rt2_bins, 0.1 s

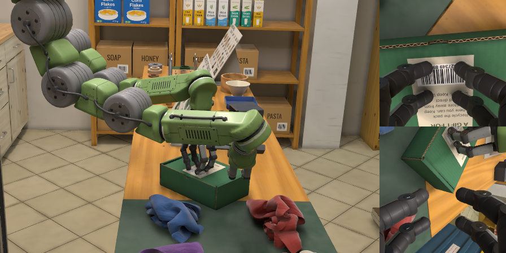R 566 -335 1017, 19 75 -64, 16 62 77, 28, tips 19 -22 147, 18 22 147, -18 22 147, -18 -23 147. L 515 -139 927, 0 0 -100, -43 90 0, 22, tips 19 19 147, 18 -19 146, -18 -18 147, -18 19 146. Base. Camera 71 -1640 1592, 25 91 -33, 97 -25 3

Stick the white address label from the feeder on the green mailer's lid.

0 129 126 129 128 128 128 197 128 128 128 128 128 128 128 128 128 128 128 128 128 128 128 128 128 128 210 128 128 128 128 128 128 128 128 128 128 128 128 128 128 128
